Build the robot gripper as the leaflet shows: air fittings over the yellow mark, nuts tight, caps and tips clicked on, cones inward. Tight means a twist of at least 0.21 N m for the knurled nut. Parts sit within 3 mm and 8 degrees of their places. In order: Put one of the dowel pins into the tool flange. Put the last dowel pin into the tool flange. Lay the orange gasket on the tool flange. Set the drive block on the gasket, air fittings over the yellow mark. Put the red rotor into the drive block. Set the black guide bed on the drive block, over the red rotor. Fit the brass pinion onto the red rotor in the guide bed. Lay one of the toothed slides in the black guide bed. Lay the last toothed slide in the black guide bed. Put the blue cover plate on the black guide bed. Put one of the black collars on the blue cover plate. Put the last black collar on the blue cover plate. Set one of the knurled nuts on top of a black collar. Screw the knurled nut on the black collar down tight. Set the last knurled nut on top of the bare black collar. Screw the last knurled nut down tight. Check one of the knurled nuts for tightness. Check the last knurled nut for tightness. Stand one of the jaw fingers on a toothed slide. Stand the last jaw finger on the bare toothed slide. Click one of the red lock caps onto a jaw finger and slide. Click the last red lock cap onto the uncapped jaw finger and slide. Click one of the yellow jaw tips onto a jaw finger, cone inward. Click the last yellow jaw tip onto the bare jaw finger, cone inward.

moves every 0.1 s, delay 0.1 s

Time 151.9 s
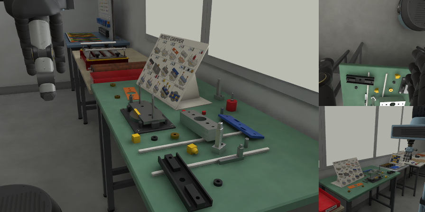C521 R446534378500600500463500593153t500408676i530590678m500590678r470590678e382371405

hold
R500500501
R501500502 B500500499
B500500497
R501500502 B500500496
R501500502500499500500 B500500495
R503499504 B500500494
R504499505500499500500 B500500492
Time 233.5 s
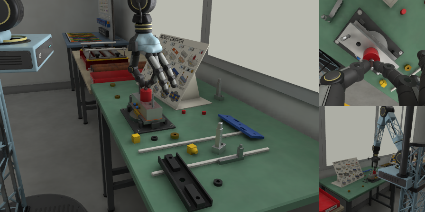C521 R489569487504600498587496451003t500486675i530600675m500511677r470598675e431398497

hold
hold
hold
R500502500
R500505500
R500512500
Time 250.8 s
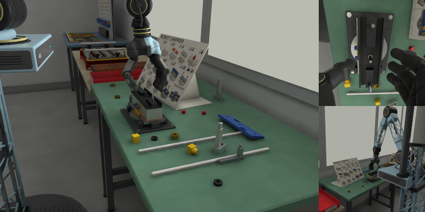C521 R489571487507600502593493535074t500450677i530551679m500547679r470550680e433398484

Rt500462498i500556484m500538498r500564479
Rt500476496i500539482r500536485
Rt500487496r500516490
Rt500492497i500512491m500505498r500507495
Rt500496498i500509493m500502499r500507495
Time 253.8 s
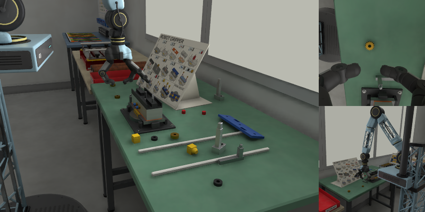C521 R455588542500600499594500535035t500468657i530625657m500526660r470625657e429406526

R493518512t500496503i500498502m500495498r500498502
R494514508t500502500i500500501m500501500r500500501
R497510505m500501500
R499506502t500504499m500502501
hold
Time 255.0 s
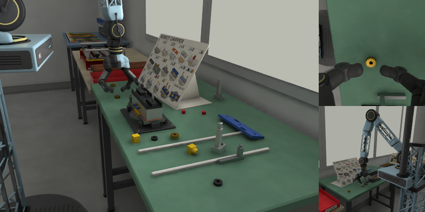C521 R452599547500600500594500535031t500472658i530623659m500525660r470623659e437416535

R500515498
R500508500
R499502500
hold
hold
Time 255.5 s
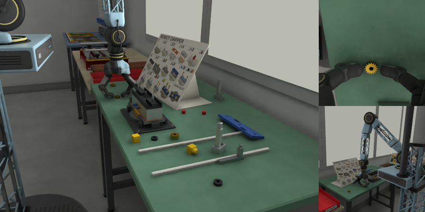C521 R452604546499600500594501535031t500472658i530623659m500525660r470623659e441420536

hold
Rt500502500i500502498m500498500r500502498
Rt500505500m500495500
hold
Rt500504500m500495500
Rt500503500m500495500
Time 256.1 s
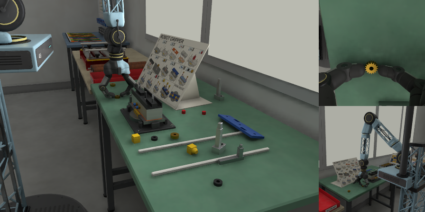C521 R452604546499600501594500535021t500476658i530622660m500520660r470622659e441419536

Rt500503500m500495500
Rt500500499m500499500
Rt500500498i500502498m500498498r500502498
Rt500502498i500499501m500495497r500499501
Rt500504498i500495504m500493496r500494505
Rt500502500i500494505m500497499r500494505
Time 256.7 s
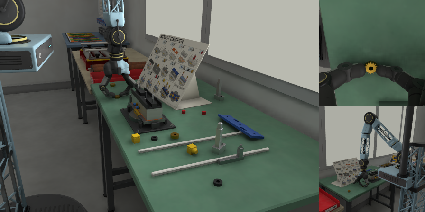C521 R452604546499600501594500535017t500477657i530620661m500517659r470621661e441419536

Rt500503499m500497499
Ri500497502
Ri500499501m500496499
hold
R500499500i500498501
R500496500i500499500
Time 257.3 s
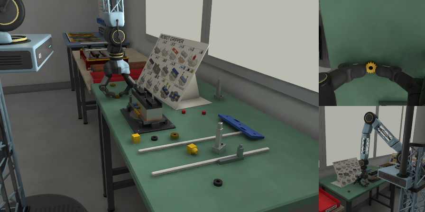C521 R452603546499600501594500535016t500478657i530615665m500517659r470616665e441419536

R500487500
R500475500t500504499i500495503m500495498r500499501
R500461499i500492505m500494498r500497502
R500452499t500505498i500492505m500493497r500496503
R500447499i500492505m500492497r500496503
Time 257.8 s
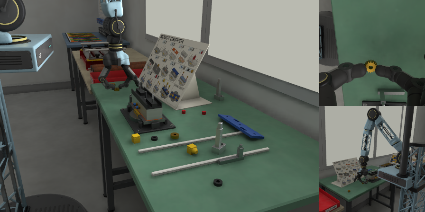C521 R452588546500600501594500535015t500478658i530607670m500516660r470613667e429407528

R501447498499499500500t500506498i500492505r500495503
R506455490499496500500i500492504r500497502e464473473
R512467480499491501500r500498501e479481473
R521482468500486501500i500496502m500492496r500496502e495491477
R527493459500483501500e505497483
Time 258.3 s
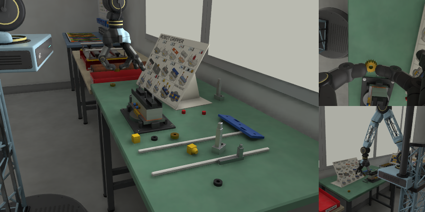C521 R457568538500600501589500547015t500478658i530597675m500516660r470607671e414394514

R528499455500481500500i500497501r500495503e510501488
R528500454499480500500r500494503e512502490
R528500455499481500500e514503489
R528500456500481500500e516503483
R528500457500482499500r500496501e517503478
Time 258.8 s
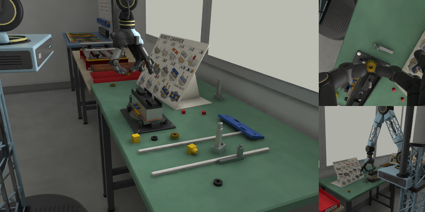C521 R472568515499600501567500574015t500478658i530594676m500516660r470599674e421395506

R527500456499482499500
R527500456499481500500r500496501
R528501456500481500500
R525505460500483500500
R519511469499488499500
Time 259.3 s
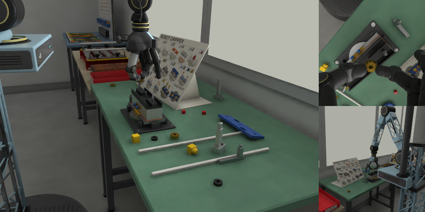C521 R486569492499600500539500592015t500478658i530594676m500516660r470594676e431398492

R511513482499492499500
R505510493
R501505498
hold
R500500500
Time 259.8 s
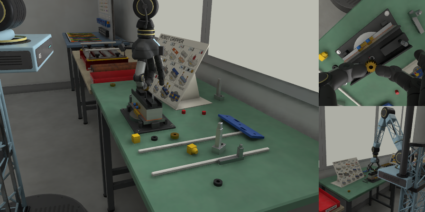C521 R489573487499600500533501595015t500478658i530594676m500516660r470594676e436400489

hold
hold
R500500500
R501501500501500500500
R501503500
R502503500502500501500
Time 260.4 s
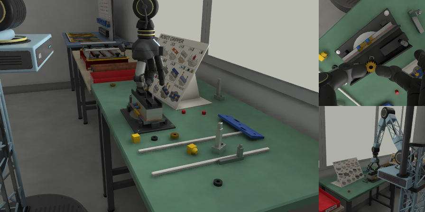C521 R489573487500600500533500594015t500478658i530594676m500516660r470594676e437401488

R501503501
R501504500
R500505499
R500505500
R500505500
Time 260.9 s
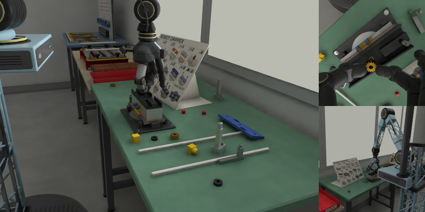C521 R489576487499600502533499595015t500478658i530594676m500516660r470594676e439402487

R500506500
R500506500
R500505500
R500505500
R500506500
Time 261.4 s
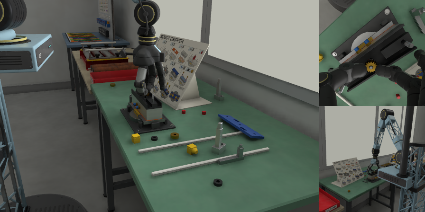C521 R489579487499600502533499594015t500478658i530594676m500516660r470594676e442404487

R500506500
R500505500
R500505500
R500505500
R500504500
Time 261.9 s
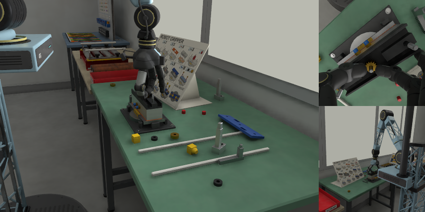C521 R489581487499600502533499595015t500478658i530594676m500516660r470594676e444406487

R500500500
hold
hold
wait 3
Rt500503498m500494497
R500501499t500501500m500499500
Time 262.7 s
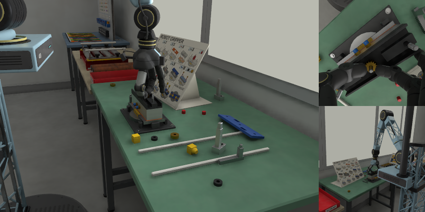C521 R489581487499600502533499595015t500478659i530594676m500516660r470594676e444406486

Rt500499500m500501500
R500500500
R500497500t500498500m500502500
R501493500t500498500
R501483499t500496500i500513494m500505500r500512494
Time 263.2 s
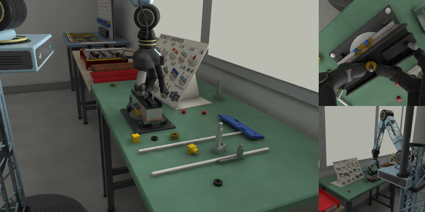C521 R489580487499600502533499595018t500477658i530594676m500518660r470594676e443405486

R503473497500503500500i500517491m500506500r500517491
R509471491500510500500i500517490r500521488
R517477483500518500500i500516489r500514491
R526489474499525501500i500513490r500511492
R532496468499531501500i500510492r500509493
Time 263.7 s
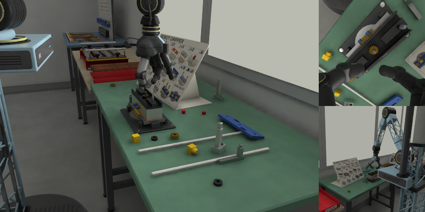C521 R496569480499600502554499584027t500474658i530619662m500524660r470618662e436400486

R535500467499534501500
R535500466499534500500
R535500466499534500500r500501499
R534500466499534500500i500501499
R534500466499534500500e523518505
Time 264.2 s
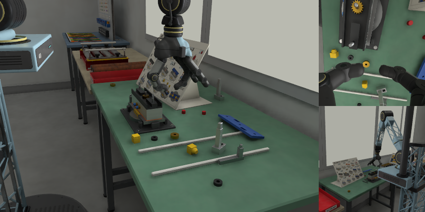C521 R512569464499600501591501542027t500473658i530624658m500524660r470624657e445406485

R534500466499534500500e523520505
R534500467499534499500e523521503
R534500466499534499500
R535500466499534499500
R535501466499534500500
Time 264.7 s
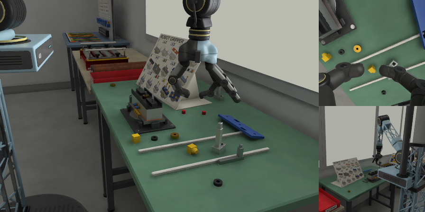C521 R532568445499600501597501475027t500473658i530625657m500524660r470625657e460420487

R535501466499533500500
R534500466499533499500
R534499466499534499500
R534500466499534499500
R532504468499532499500
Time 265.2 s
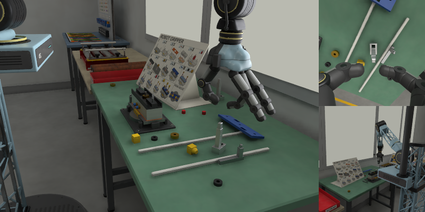C521 R550569427499600500564501423027t500473658i530625657m500524660r470625657e473435484

R528510472499528499500
R520523480500520499500e520534493
R512535488500512499500e517531494
R505542495e513526495
R501539499
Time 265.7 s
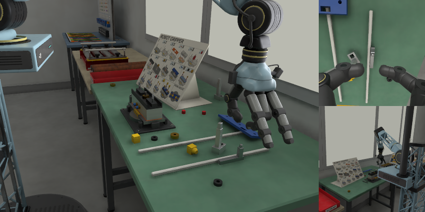C521 R559580417499600501536501407027t500474658i530625657m500524660r470625657e482450480

R499528501
R500514500499500499500
R499504500
hold
hold
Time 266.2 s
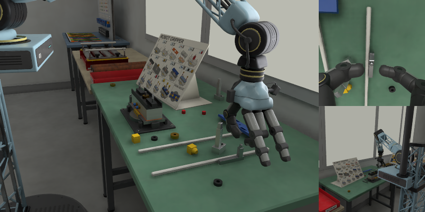C521 R559590417500600500536500407027t500474658i530625657m500524660r470625657e485457479

hold
R500503500
R499507500
R499514499
R499519499501500499500
R499521500
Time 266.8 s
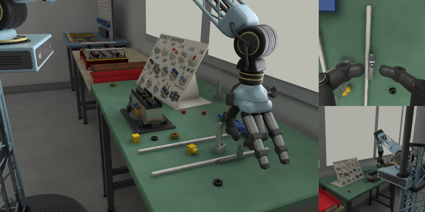C521 R559594417500600500536500407027t500474658i530625657m500524660r470625657e486459478

R499518500
R500511501
R500505501
hold
hold
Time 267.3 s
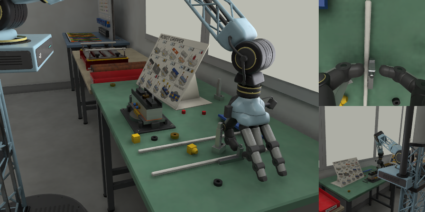C521 R559600417500600501536500407027t500474658i530625657m500524660r470625657e487462477

R500500500
hold
Rt500502500m500498500
Rt500505500m500495500
Rm500495500
Rt500504500m500495500
Rt500504500m500495500
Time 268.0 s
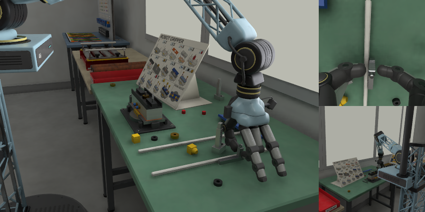C521 R559600417501600501536500407019t500477658i530625657m500520660r470625657e487462477

Rm500495500
Rt500504499m500495500
Rt500504499m500495500
Rt500504499m500499499
Rt500501499i500499501m500497498r500499501
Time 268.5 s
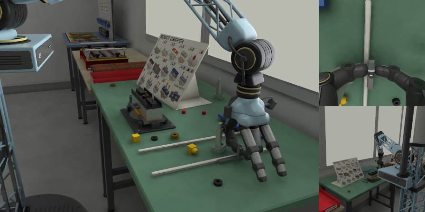C521 R559600417501600500536500407009t500482658i530625657m500514661r470625657e487462477

R500500500t500503497i500495505m500492495r500494505
Rt500506495i500493506m500486492r500493506
Rt500507496i500493506r500492506
R500498500t500508496i500492506m500487493r500492506
R500495500i500492506r500492506
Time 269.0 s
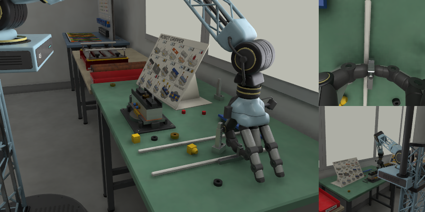C521 R559600417501600500536500407007t500482657i530618663m500512659r470617664e487462477

R500486500i500492506r500492505
R500475500i500492505r500492505
R500461501i500492505r500492505
R499453501500499501500r500492505e489475509
R498451504500498501500i500494503r500492505e487473511
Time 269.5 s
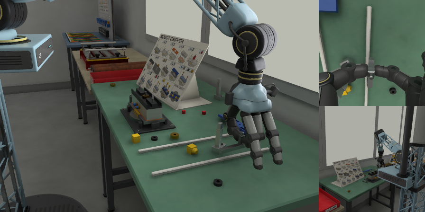C521 R559586417501600500536500407007t500483657i530605672m500512659r470603672e483453479

R495457510500496500500e486472512
R489470521500490500500i500496502r500497501
R484483534500484501500i500496502
R479493544500480501500
R478497548499479501500i500497501r500497501
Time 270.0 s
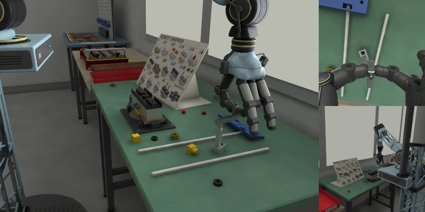C521 R554572428501600501552500414007t500483657i530598675m500512659r470597675e477441485

R476499549499478501500
R477500549500478501500i500497501
R477500549501478501500
R476499548500478501500e480481520
R474499547500478501500e480481519
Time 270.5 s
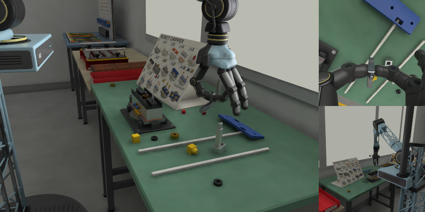C521 R541572456501600500583499445007t500483657i530595676m500512659r470595676e464425498

R471499545500478501500e479481515
R465499538500478501500e477478510
R459499533500478501500e475478506
R456499532501479501500e474477503
R455500531501478501500
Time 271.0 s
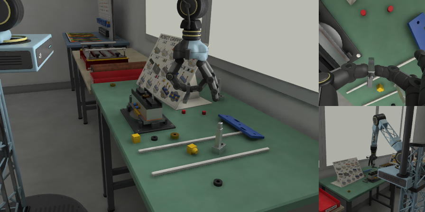C521 R522572476500600500598500482006t500483657i530594676m500512659r470595676e451414503

R455500529500478501500
R455499529500478501500
R454499530500479501500
R456500528500479501500
R461501525500481501500
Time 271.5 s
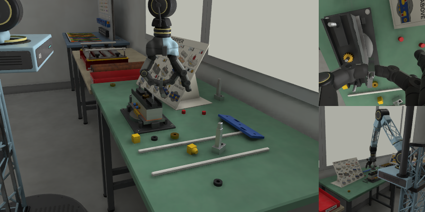C521 R498572492500600500598500522006t500483657i530594676m500512659r470595676e438404503

R469503520500485501500
R481503512500491501500
R492502505
R498501501501499500500
hold
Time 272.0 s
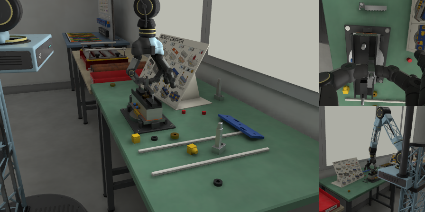C521 R489573498500600500593500536006t500483657i530594676m500512659r470595676e435402504

hold
hold
hold
R500501500498500499500
R501502500497500497500
R500503501496501496500
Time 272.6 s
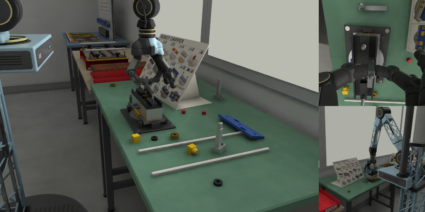C521 R489574498501600499593500536006t500483657i530594676m500512659r470595676e434402505

R500503501496501496500
R500504500
R500505500
R500506499
R500506500
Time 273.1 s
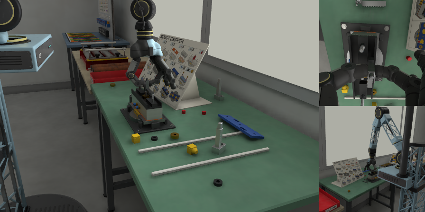C521 R490576498505600495593497536006t500483657i530594676m500512659r470595676e435403509

R500499500
hold
hold
hold
hold
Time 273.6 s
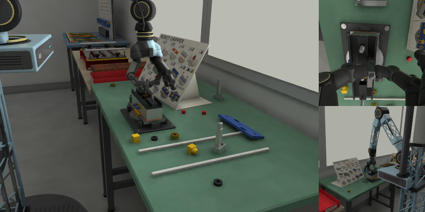C521 R490576498505600495593497536006t500483657i530594676m500512659r470595676e435403509

hold
R500498500
R500497500
R499497500t500506497
R499497500
hold
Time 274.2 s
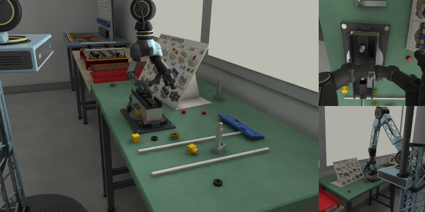C521 R489575498505600495593497536006t500483657i530594676m500512659r470595676e434403509

hold
hold
R500500500499499499500
R500500500498499498500
R500502500498499498500
R500503500
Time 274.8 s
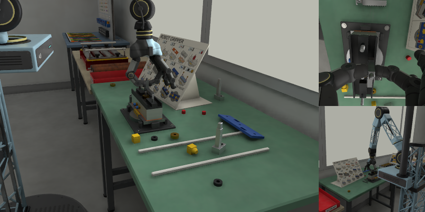C521 R490575498506600494593496536006t500483657i530594676m500512659r470595676e433403510

R501504499
R500504500
R500505500
R500505500
R500504500
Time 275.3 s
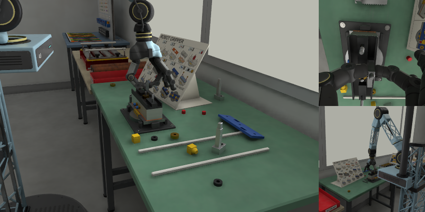C521 R490577498507599493593496537006t500483657i530594676m500512659r470595676e435404511

R500503500
R500503500
hold
hold
hold
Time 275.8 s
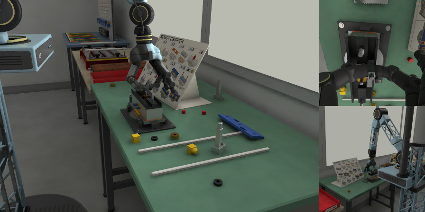C521 R490579498507599493593496537006t500483657i530594676m500512659r470595676e437405511

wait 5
R500501500t500504498m500491495
Rt500501500m500498499
Rt500499500m500501500
R500500500
R500498500t500499500
R500494499t500499500m500501500
R500484499t500496500m500503500
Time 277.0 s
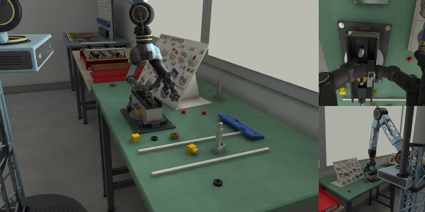C521 R490579498507599493593496537010t500481657i530594676m500514660r470595676e436405511

R499475500t500491501i500513494m500510500r500512494
R498467502500498500500t500492500i500520489r500517491
R498466503499494500500t500496500i500522486m500506500r500517490
R496473506498485501500r500516489
R493484510497477502500t500501500i500511491r500514490
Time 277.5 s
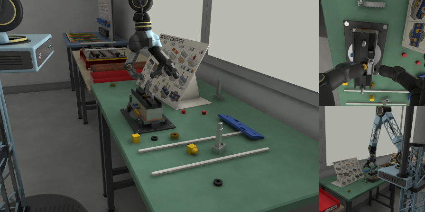C521 R489566498508599493591496540027t500473657i530612667m500523660r470610668e425398509

R491494513497471503500t500501501i500507494r500510492
R490499514496468504500i500505496
R489500513496467504500
R489500514496466504500i500501499r500501499
R489500514497466504500r500501499
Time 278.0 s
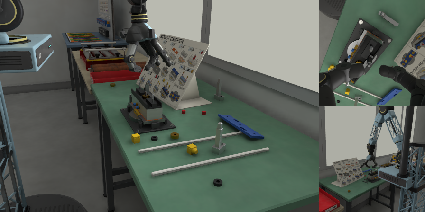C521 R484562505507599491554504584026t500474658i530624657m500524660r470624658e418394507

R490500514497467504500
R492500512497467504500
R493500509497467504500
R495500506498467504500
R496500505498467504500e500499495
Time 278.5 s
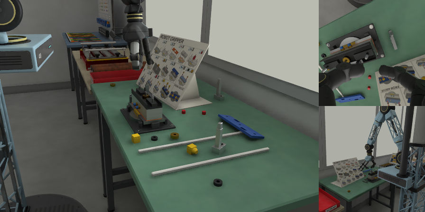C521 R479562511507599489495512599026t500474658i530624657m500524660r470625657e418393504

R496500505498466504500
R496500506497466504500
R496500505497467504500
R496502504498467504500
R495506506498467504500
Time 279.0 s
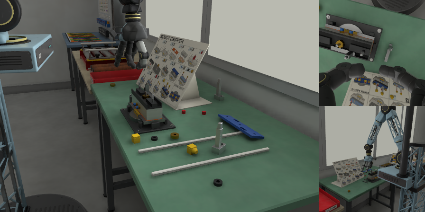C521 R477562514506599488437513577026t500474658i530624657m500524660r470625657e419393501

R495512507497467504500
R494520508497467505500
R494526509497467505500
R494528509498467505500
R493529510498467504500
